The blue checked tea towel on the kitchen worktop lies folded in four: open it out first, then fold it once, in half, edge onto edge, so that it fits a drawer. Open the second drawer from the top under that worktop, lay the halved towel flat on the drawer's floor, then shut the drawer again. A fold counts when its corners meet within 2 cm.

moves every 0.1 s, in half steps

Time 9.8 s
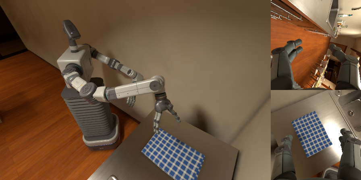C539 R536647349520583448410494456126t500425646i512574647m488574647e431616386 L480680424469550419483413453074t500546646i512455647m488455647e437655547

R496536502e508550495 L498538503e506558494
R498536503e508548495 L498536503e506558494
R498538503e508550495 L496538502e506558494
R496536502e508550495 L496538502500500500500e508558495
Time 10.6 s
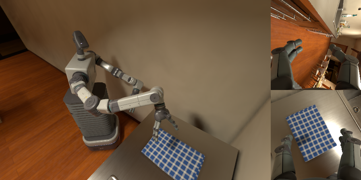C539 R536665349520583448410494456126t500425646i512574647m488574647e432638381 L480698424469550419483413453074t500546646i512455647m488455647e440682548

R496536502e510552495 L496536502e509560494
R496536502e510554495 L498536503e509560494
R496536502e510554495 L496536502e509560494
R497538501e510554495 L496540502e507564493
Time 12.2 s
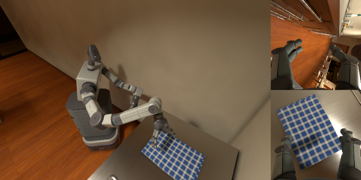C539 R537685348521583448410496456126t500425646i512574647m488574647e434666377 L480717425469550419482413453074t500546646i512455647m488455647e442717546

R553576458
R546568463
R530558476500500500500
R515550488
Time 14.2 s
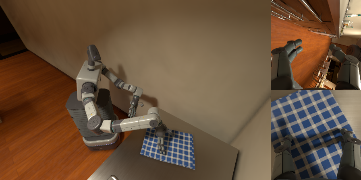C539 R544706357540585465439496421126t500425646i512574647m488576646e427673373 L480717425469550419482413453074t500546646i512455647m488455647e442717546

R488504552501462506500
R486504551501462506500m500496501
R487504549501464506500
R487504549501462506500
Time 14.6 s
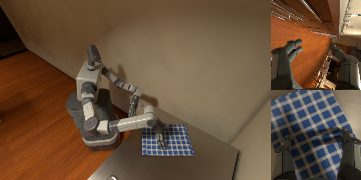C539 R542706367546586477460496408126t500425646i512574647m488574646e423673371 L480717425469550419482413453074t500546646i512455647m488455647e442717546

R487504549499462504500m500497502
R489504550499464504500
R489504550499464504500
R488504552499462504500m500496502
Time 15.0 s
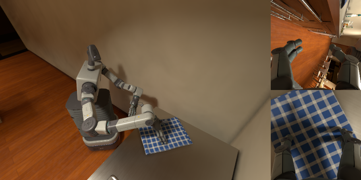C539 R540706376548587489484496401126t500425646i512574647m488575646e420673370 L480717425469550419482413453074t500546646i512455647m488455647e442717546

R486504551499462504500
R487504549499462504500m500495502
R488504547499464504500t500499500
R493504533498476503500m500495501
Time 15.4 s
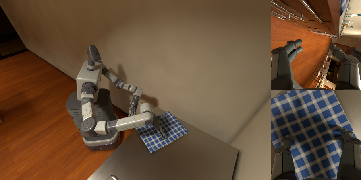C539 R538706385548588501509496401126t500425646i512574647m488575647e419673370 L480717425469550419482413453074t500546646i512455647m488455647e442717546

hold
hold
hold
R508466503499504502500t500503500i500497500m500495501
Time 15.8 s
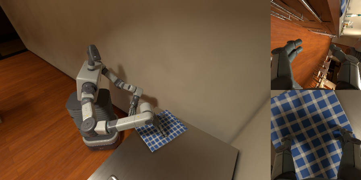C539 R538706387547588503514496401126t500425646i512574647m488573647e419673370 L480717424469550419482413453074t500546646i512455647m488455647e442717546

R519432503499512502500t500508500i500492500m500491500
R529430503497522498500t500512500i500488500m500489500
R532460502493530496500t500510499i500489499m500490499
R536486500492536495500t500508499i500489499m500490499
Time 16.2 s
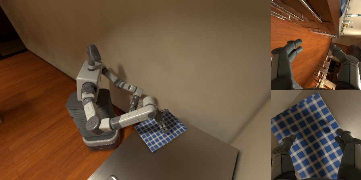C539 R544696387547588495500494400108t500436646i512561647m488561647e427673373 L480717425469550419482413453074t500546646i512455647m488455647e442717546

R539492499492538495500t500507500i500489500m500489500
R543494500492538495500t500506500i500488500m500488500e554494531
R547494497492538495500t500507500i500487500m500488500
R552496498492538495500t500508500i500488500m500488500
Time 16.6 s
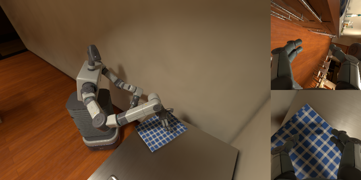C539 R553695385547585477473490404085t500445646i512547646m488547647e437672378 L480717424469550419482413453074t500546646i512455647m488455647e442717546

R552500498492538495500t500508500i500488500m500488500
R552498498492538495500t500509500i500488500m500488500
R552498498492538495500t500509500i500488500m500488500
R552498498492538495500t500509500i500488500m500488500
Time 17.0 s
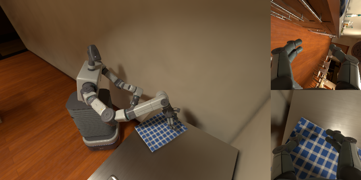C539 R564696384541583461448486416061t500455646i512533647m488533647e450670388 L480717424469550419482413453074t500546646i512455647m488455647e442717546

R553500499490538493500t500509500i500490500m500495500
R552498498490536493500t500512500i500495500m500495500
R546496499492534495500t500512500i500497500m500496500
R527496499495522497500t500512500
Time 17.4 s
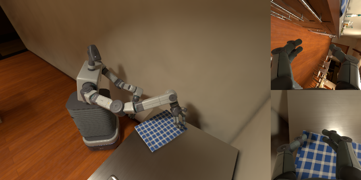C539 R575696383531579447427484433040t500468646i512524647m488525647e463665405 L480717424469550419482413453074t500546646i512455647m488455647e442717546

Rt500509498i500492498m500491498
R496496499t500502500i500499500m500499500
Rt500503500i500498500m500498500
R496498502t500500501i500503501m500503501
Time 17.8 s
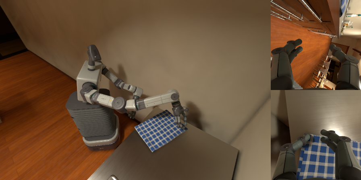C539 R576696383530578445425484436029t500475645i512521646m488521646e465664408 L480717424469550419482413453074t500546646i512455647m488455647e442717546

Rt500501500
hold
R496498502
hold
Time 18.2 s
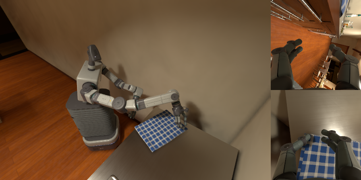C539 R577696383530578445425484436029t500476645i512523647m488522647e465664408 L480717425469550419482413453074t500546646i512455647m488455647e442717546

hold
hold
R493514503
R492534502
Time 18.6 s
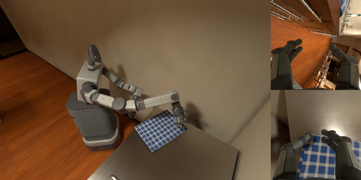C539 R576699383530578445425484436029t500476645i512523647m488522647e464665408 L480717425469550419482413453074t500546646i512455647m488455647e442717546

R490546501
R493542503
R495524504
hold
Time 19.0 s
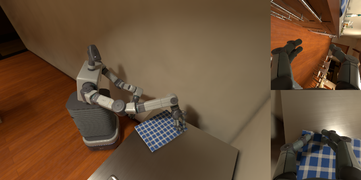C539 R576705383531578445425484436029t500477645i512523647m488523647e463669406 L480717424469550419482413453074t500546646i512455647m488455647e442717546

hold
Rt500498501
hold
R494502501
R494500501
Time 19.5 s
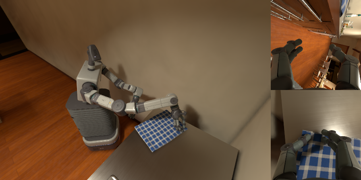C539 R576705383531578445425484436029t500477645i512523647m488523647e463669406 L480717425469550419482413453074t500546646i512455647m488455647e442717546

R494498501t500497501
Rm500500499
hold
Rt500497501
hold
R496498502499500502500t500501501i500497500m500499501
R496498502497496505500t500505500i500495500m500497501
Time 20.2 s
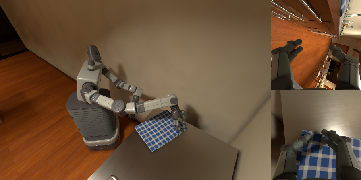C539 R576705383530578445425484436029t500477646i512522647m488523646e463669406 L480717424469550419482413453074t500546646i512455647m488455647e442717546

R496498502496492507500t500505500m500496501
R497498501495488508500t500506500i500495500m500495500
R496498499496488509500t500505500i500495500m500494500
R496498499495488511500t500505500i500495500m500494500
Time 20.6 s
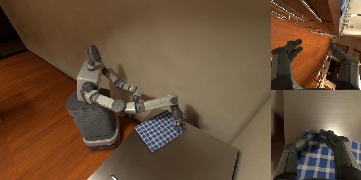C539 R576705383531578445431479431017t500483646i512516647m488518647e463669406 L480717425469550419482413453074t500546646i512455647m488455647e442717546

R494498501493486510500t500505500i500495500m500494500
R496498502492482512500t500505500i500495500m500494500
R496500502493480514500t500505500i500495500m500494499
R497498501492480516500t500505500i500495500m500493499
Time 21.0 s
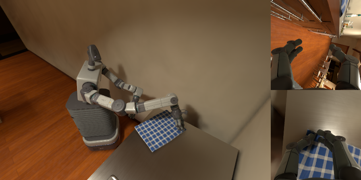C539 R576705383531578445441470425006t500489646i512511647m488512647e463668406 L480717424469550419482413453074t500546646i512455647m488455647e442717546

R496500502490482515500t500505500i500495500m500494500
R494500501495488508500t500505500i500495500m500494500
Rt500506500i500494500m500494500
R496498499t500506500i500494500m500495499
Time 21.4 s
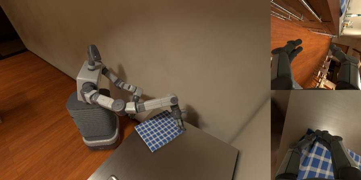C539 R576705383531578445450464421000t500493646i512505647m488509648e463668406 L480717425469550419482413453074t500546646i512455647m488455647e442717546

Rt500504498i500498499m500494498
R497500501t500509496i500494497m500490496
Rt500513494i500491496m500486495
Rt500514494i500491496m500486495
hold
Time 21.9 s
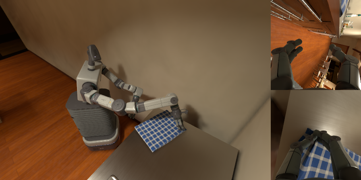C539 R576705383530578445450464421000t500496646i512502646m488509648e463668406 L480717424469550419482413453074t500546646i512455647m488455647e442717546

Rt500513493i500492496
Rm500486494
R495496504
R487482513
R479466522
R472454527500500500500
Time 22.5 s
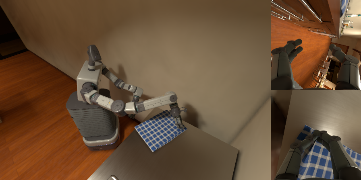C539 R574701386530578445450464421000t500496646i512502646m488509648e462668404 L480717424469550419482413453074t500546646i512455647m488455647e442717546

R470452528
R471452526
R474458526
R482472517
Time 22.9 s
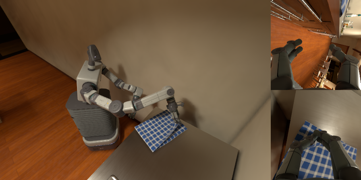C539 R568693391530578445450464421000t500496646i512502646m488509648e460665401 L480717425469550419482413453074t500546646i512455647m488455647e442717546

hold
R496494502
hold
hold
R498496503
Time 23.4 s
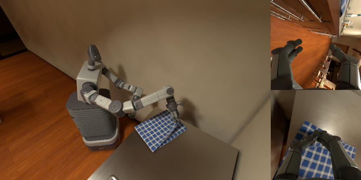C539 R568692391530578445450463421000t500496646i512502646m488509648e460665400 L480717424469550419482413453074t500546646i512455647m488455647e442717546

R482482510
R451458523
R425442534
R413444538
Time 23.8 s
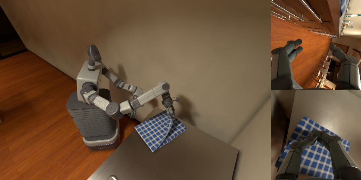C539 R558685396531577445450464421000t500496646i512502646m488509648e456664395 L480717424469550419482413453074t500546646i512455647m488455647e442717546

R406460541
R402478544
R401500545
R402518544
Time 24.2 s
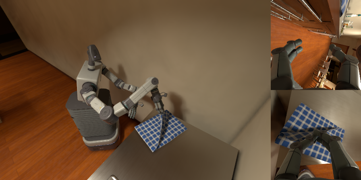C539 R539682404531577445450464421000t500496646i512502646m488509648e447664386 L480717425469550419482413453074t500546646i512455647m488455647e442717546

R406536541
R409548541
R414556540
R421560537
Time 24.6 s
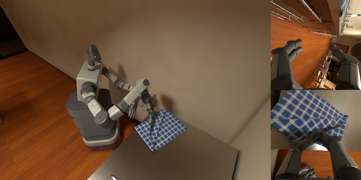C539 R521693412531577444450463421000t500496646i512502646m488509648e439668380 L480717424469550419482413453074t500546646i512455647m488455647e442717546

R426562533
R433556530
R451540523
R475518512
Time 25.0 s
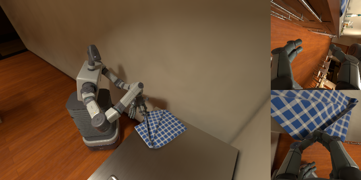C539 R510703417531577445450463421000t500496646i512502646m488509648e434671377 L480717424469550419482413453074t500546646i512455647m488455647e442717546

hold
hold
hold
hold
R499494502
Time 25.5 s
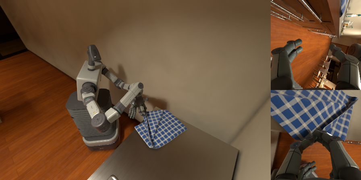C539 R510703417530578445450463421000t500496646i512502646m488509648e434672376 L480717424469550419482413453074t500546646i512455647m488455647e442717546

hold
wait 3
Rt500509495i500495497m500489495
Rt500498498i500505499m500499497
Rt500485499i500517500m500510498
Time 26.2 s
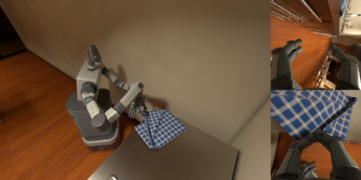C539 R510703417530578445450463421000t500494645i512504646m488508647e434672377 L480717424469550419482413453074t500546646i512455647m488455647e442717546

Rt500484500i500515500m500515499
Rt500483501i500516501
Rt500491501
Rt500496500
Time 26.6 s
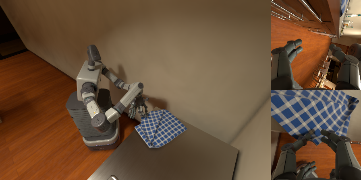C539 R510703417530578445450463421029t500476646i512521647m488522646e434672377 L480717424469550419482413453074t500546646i512455647m488455647e442717546

hold
hold
hold
hold
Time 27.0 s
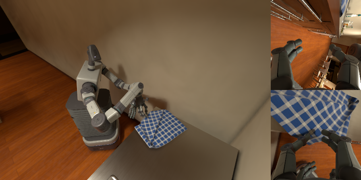C539 R510703417530578445450463421030t500476645i512523647m488523646e434672377 L480717424469550419482413453074t500546646i512455647m488455647e442717546

hold
hold
hold
hold
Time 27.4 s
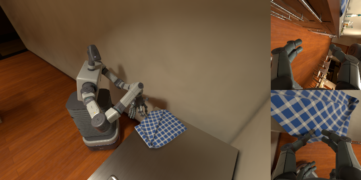C539 R510703417530578445450463421030t500476645i512523647m488523646e434672377 L480717424469550419482413453074t500546646i512455647m488455647e442717546

hold
hold
hold
hold
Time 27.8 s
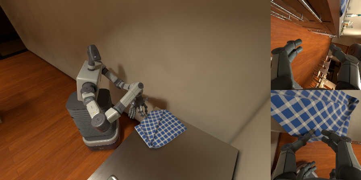C539 R510703417530578445450463421030t500476645i512523647m488523646e434672377 L480717424469550419482413453074t500546646i512455647m488455647e442717546

R493464503e503478502
R490432505e502448501
R506420499501502498500e506440506
R540438483505506496500e512462510
